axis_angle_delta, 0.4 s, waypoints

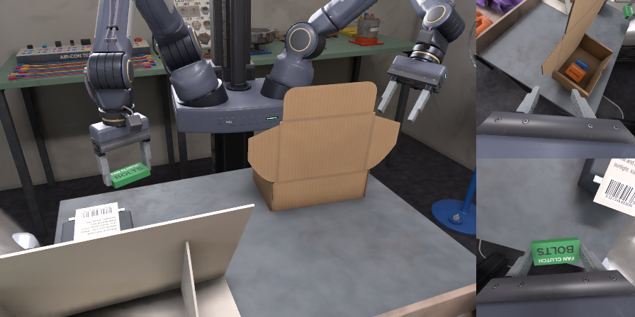R 475 -366 82, 0 0 -100, 48 -88 0, 83. L 527 241 186, 29 -55 -78, -84 -54 7, 60. Base. Camera 1225 -286 495, -86 19 -47, 22 97 -1

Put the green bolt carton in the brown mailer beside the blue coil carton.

right position: 0.9 7.8 3.5; rotation: 0.00 0.00 1.00 14.2; gripper: 8.2
left position: 0.1 0.0 0.0
base: 0.0 0.0 0.0
